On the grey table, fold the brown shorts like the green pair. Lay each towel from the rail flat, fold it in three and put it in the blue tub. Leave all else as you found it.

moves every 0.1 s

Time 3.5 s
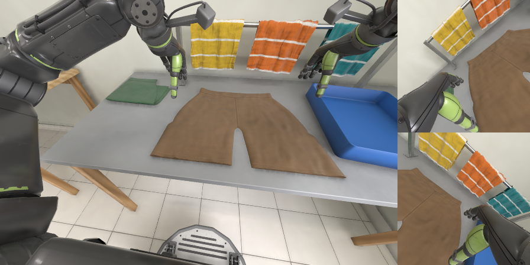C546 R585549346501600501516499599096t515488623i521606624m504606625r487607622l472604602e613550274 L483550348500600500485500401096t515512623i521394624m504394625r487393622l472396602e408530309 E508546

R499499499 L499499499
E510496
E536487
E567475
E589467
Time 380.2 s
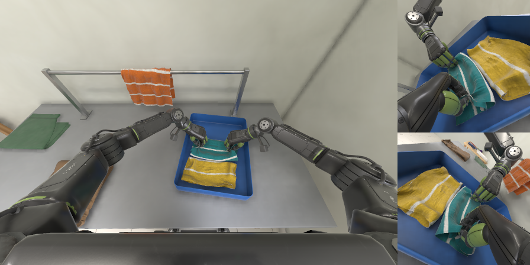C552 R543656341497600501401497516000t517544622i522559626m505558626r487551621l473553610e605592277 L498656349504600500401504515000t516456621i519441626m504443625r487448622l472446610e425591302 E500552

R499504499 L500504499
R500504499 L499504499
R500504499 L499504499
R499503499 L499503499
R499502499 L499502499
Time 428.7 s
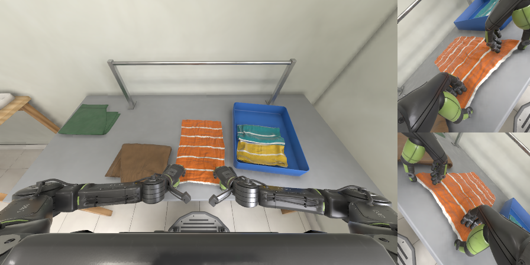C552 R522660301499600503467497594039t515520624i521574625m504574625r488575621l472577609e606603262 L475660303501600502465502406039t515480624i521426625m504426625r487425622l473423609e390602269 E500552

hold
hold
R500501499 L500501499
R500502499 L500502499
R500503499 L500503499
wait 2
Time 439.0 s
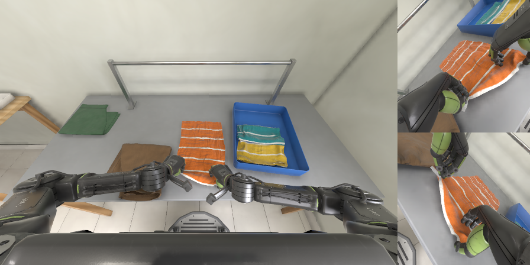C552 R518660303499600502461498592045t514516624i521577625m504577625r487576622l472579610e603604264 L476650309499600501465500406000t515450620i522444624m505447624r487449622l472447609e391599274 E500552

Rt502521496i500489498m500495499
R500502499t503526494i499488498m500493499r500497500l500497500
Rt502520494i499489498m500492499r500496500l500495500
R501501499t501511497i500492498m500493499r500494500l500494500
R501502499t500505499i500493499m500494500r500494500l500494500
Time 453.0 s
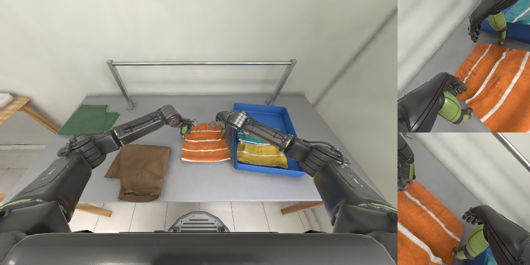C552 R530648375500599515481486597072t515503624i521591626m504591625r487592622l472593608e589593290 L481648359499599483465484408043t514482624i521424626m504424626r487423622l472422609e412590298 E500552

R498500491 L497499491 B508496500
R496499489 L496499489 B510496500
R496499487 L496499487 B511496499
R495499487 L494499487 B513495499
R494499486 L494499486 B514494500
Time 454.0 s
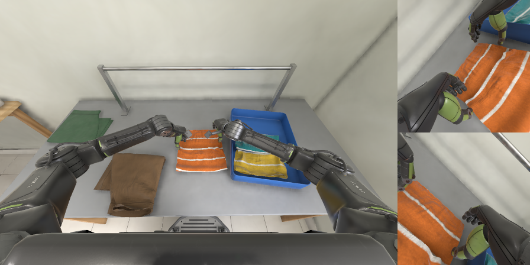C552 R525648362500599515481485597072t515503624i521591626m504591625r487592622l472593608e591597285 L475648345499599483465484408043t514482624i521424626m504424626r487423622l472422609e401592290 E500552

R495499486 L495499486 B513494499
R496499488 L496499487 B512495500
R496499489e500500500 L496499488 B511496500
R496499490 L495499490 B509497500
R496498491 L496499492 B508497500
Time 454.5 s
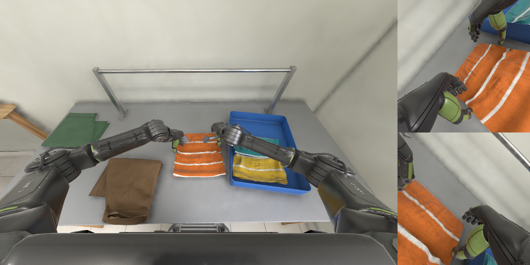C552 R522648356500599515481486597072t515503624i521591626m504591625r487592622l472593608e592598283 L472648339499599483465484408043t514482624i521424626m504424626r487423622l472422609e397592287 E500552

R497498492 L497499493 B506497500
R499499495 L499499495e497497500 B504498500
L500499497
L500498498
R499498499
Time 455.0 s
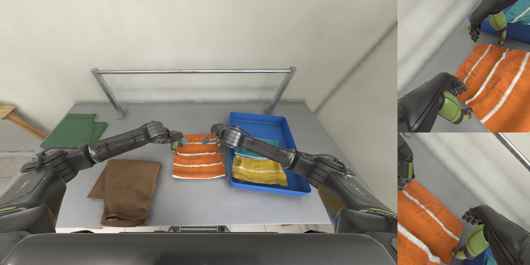C552 R522648354500599515481486597072t515503624i521591626m504591625r487592622l472593608e592599283 L472648338499599483465484408043t514482624i521424626m504424626r487423622l472422609e396591287 E500552

hold
hold
hold
hold
hold
R500498493500499500500t500503500i500496500m500496500r500496500l500497501 L500498496501500500500
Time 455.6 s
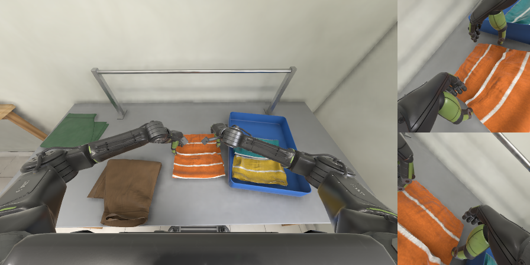C552 R521648354500599515481486597072t515503624i521591626m504591625r487592622l472593608e592599283 L472648338499599483465484408043t514482624i521424626m504424626r487423622l472422609e396591287 E500552

R500497487t500506500i500498500m500498500r500494500l500495501 L501498493502500500500
R500497480499498500500t500504500i500497500m500496500r500497500l500497501 L501498489503500500500
R499497475498497500500t500504500i500496500m500495500r500496500l500494500 L501498486505500500500
R499498471498497500500t500504500r500496500 L502498483505500500500
R499498469498497501500t500510500i500491500m500495500r500490500 L502498481505500500500
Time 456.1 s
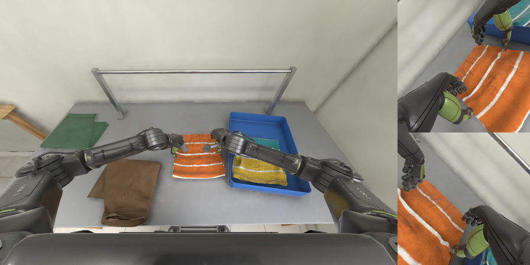C552 R521647343499599513476487596060t515509624i521585626m504584625r487585622l473584609e596599279 L473647333500599490465490407043t514482624i521424626m504424626r487423622l472422609e393592284 E500552

R500498468497496501500t500504500i500496500m500495500r500495500l500495500 L502498479506500500500
R499498468498496500500t500504500i500495500m500495500r500495500e510497492 L502498479506500500500
R499499468498496500500t500503500i500496500m500495500 L503499479505500500500
R500500470498497500500t500505500m500499500 L503501479504500499500
R500503469498498500500t500502500m500498500 L502502478504500499500
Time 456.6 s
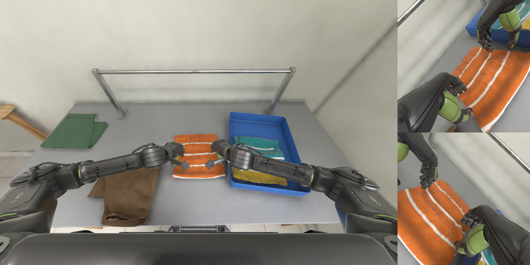C552 R520647326497600509470491595045t515517625i521577626m504578625r487577622l473579609e602599273 L474647322500600500465500406043t514482624i521424626m504424626r487423622l472422609e391596277 E500552

R500505469498498499500t501508499i500495499m500497499 L502504477503500499500
R500506472498498499500t500499500i500499500m500498500 L502506478502500499500
R499507475498498500500i500501500 L502507481502500500500e498505492
R500506480 L501505485502500500500
R500504486 L501504489
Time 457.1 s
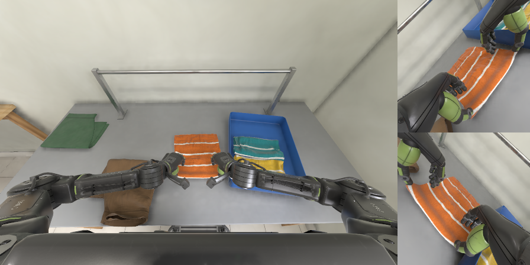C552 R520650312498600506467494594043t515518624i521576625m504576625r487577622l473579609e604602267 L475650312502600505465505407043t514482624i521424626m504424626r487423622l472422609e389599272 E500552

R500502493 L501502493
hold
hold
hold
R500501498 L500501498
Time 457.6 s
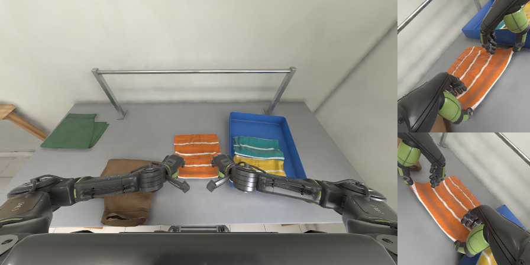C552 R520651311498600505467494594043t515517625i521576625m504576625r487577622l473579609e604602266 L475651310502600505465505407043t514482624i521424626m504424626r487423622l472422609e389600271 E500552

R500503497 L500503497
R500506497 L500506497
R500507498 L500507497
R500509499 L500509497
R500510499 L500510499
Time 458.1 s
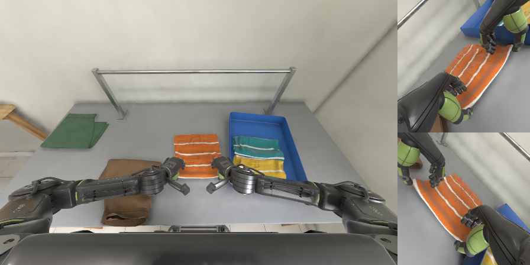C552 R520655310498600505467494594043t515517625i521576625m504576625r487577622l473579609e604604265 L475655309502600505465505407043t514482624i521424626m504424626r487423622l472422609e390601270 E500552

R500509499e499501501 L500509500
R500508499 L500508499
R500506499 L500507499
R500505499 L500504499
hold
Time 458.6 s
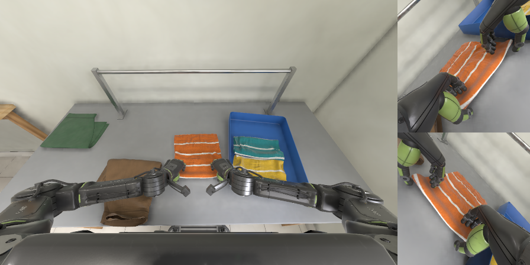C552 R520659310498600505467494594043t515517625i521576625m504576625r487577622l473579609e603604265 L475659309502600505465505407043t514482624i521424626m504424626r487423622l472422609e390603268 E500552

L500500500
hold
R500499499 L500499499
hold
R500500499 L500500499
R500501499 L500502499
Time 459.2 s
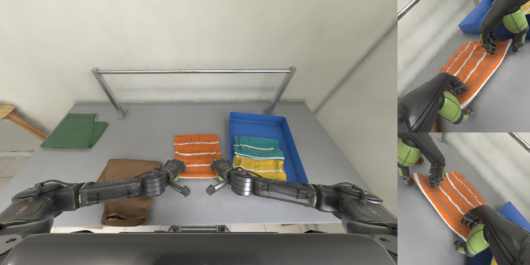C552 R520660310498600505467494594043t515517625i521576625m504576625r487577622l473579609e603604265 L475660309502600505465505407043t514482624i521424626m504424626r487423622l472422609e390603268 E500552

R500502499 L500503499
R500503499 L500502499
R500503500 L500503499t501501500
hold
hold
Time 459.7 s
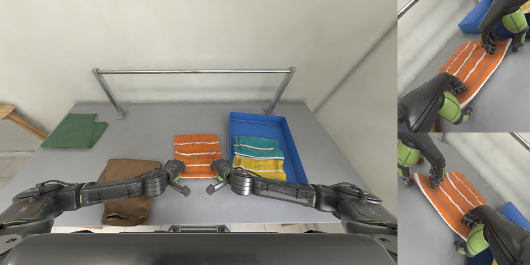C552 R520660310498600505467494594044t514517624i521576625m504576625r487577622l473579609e603605265 L475660310502600505465505407043t514482624i521424626m504424626r487423622l472422609e390603269 E500552

R501502499500500499500 L499502500
Rt501501500 Lt502501501
hold
L500502499
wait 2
R500502500
Lt502501500
Rt500503500i500498500m500499500r500493499l500493500 Lt501497500i500502500m500501500r500507500l500507500
Rt501510499i500495499m500497499 L500502499t501491499i500505499m500503499
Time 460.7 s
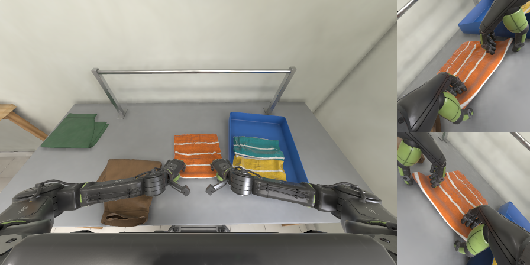C552 R520660310499600505467495594043t515517624i521576625m504576625r487576622l473577609e603605265 L475660310502600504465505407043t515483624i521425626m504424626r487425622l472423609e390603269 E500552

R500502500t501516497i500492499m500496499r500495500 L500502500t501485498i499508499m500504499l500505500
R500502501t502524495i500488498m500494499r500498500l500498500 Lt502476494i499511497m500507498r500503500l500502500
Rt501517496m500494499r500497500l500497500 L500501501t502482495i500509498m500506499r500503500l500503500
R500500501t501516495i500490498m500492499r500495500l500496500 L501500501501500499500t501486496i500509498m500507499r500504500l500504500
R500501500501500501500t501510497i500492498m500493499r500494500l500494500 L501500500t501491497i500507499m500506499r500505500l500505500
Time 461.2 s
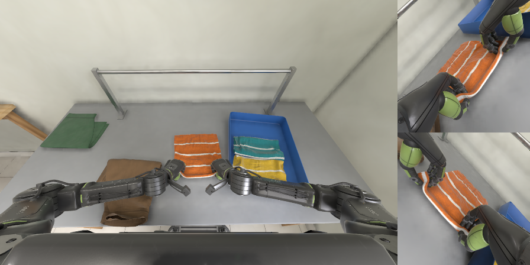C552 R520661310499600505467495594008t517542619i521563623m504567624r487568621l472570609e602605265 L475661310502600505465505407009t517459619i521438623m504432624r487433622l472431609e391603268 E500552

R500501500i500493499m500494500r500494500l500495500 L500501500t500492498i500507499m500505499
R500501500t500505499i499494499m500495500r500495500l500495500 L500501500t500494498i500506499m500505499r500504500l500504500
Ri499494499m500496500r500496500l500496500 L500502500t500494499i500506499m500505500r500504500l500504500
R500502500t500507497i500493498m500496499r500497500l500496500 L500502500501500500500t500493498i500507499m500504500r500504500
Ri500492498m500496500r500497500l500497500 L500502500t501492497i500507498m500504500r500503500l501503500
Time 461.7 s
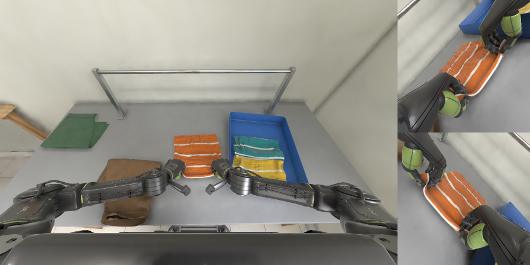C552 R519661311497600506467493594000t517545619i520559623m504560623r487561622l472562609e602605265 L476661311503600506465507407000t517455619i521442624m504439623r487439622l472437609e391603268 E500552

R500502500t501509497i500492498r500497500l500497500 L500503500t501490496i499509497m500504499r500503500l501503500
Ri500491498m500496500 L500503501m500504499r500503500l500503500
R500503500t501511496i500491497m500496499r500498500l500498500
R500503501500500500500t501512496i500490497m500495499r500498500l500498500 L499502501t501489496i500510497m500504499l500502500
Rt501512495i499489496r500498500 Lr500501500
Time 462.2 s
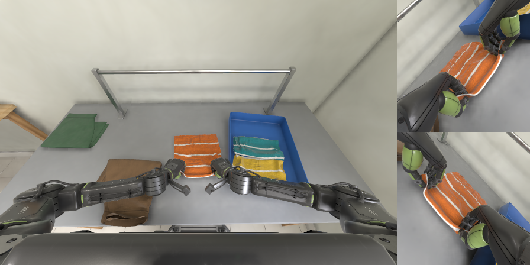C552 R519661312497600507467492594000t517545620i521558624m504558624r487557622l472558609e602605265 L476661312503600507465507407000t517455620i521442624m504441624r487443622l472441609e391604269 E500552

R500502500r500498500l500498500 L500503501m501504499r500501500
Rt501513495i499488496m500495499r500498500 L500503501t501488495i499511496m501505498r500502500l500501500
R501502501
Rl501499500 L499502500l500501500
R501503500t501514494i500487495m501495498r500499500l501498500
Lm500505499
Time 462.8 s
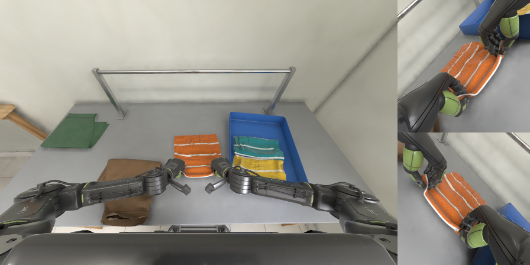C552 R519661312497600507467492594000t517545621i521558625m504556624r487554622l473555609e602605266 L476661312503600507465507407000t517455620i520441624m504441624r487445622l472443609e391604269 E500552

Rr500499500l500499500 Li500512496
Lt501487495
R501502499 L499502500m500505498r500501500l500501500
R501499500499500499500 L499499500500499501500i500512496
R501495500499500498500 L499494500499499502500t501486494i500513496m500506498l500502500
R501488502499500498500i499486495 L500488502r500501500
R500483503499500498500m500495498r500499500 L500483503499500502500i499514495r500501500
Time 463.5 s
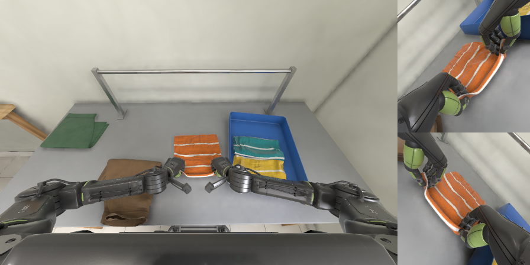C552 R519658312499600506467494594000t517546621i522559625m504556624r487553622l473555609e602604266 L475658312501600506465506406000t517455621i522442625m504443624r487446622l472444609e391603269 E500552

R501481505498500498500t501515493 L500481504498500502500t500485493m500506498r500502500l500501500
R500479507496500499500m500495498l500499500 L500480507497500501500i499514495
R500480511496500500500 L499479511496500500500
R499481513496500500500 L499480513496500500500t501484493l500501500
R499483514496500500500 L499483515496500500500i498515494
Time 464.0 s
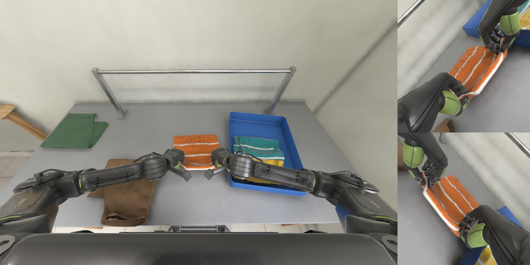C552 R519648317501600499467501594000t517545621i522559625m504555624r487552622l473554609e601600273 L475648317499600500465500406000t518456621i522442626m504444625r487448622l472446609e392599276 E500552

R499484516496500500500 L500485515496500500500r500501500
R499486517496500500500i498485495e496489517 L499486516496500500500m501506497e502488515
R499487518495500500500 L498487518495500500500
R499489519495500500500m500495498r500499500 L498488519495500500500
R499489521495500500500t501516493l500499500 L498489520495500500500
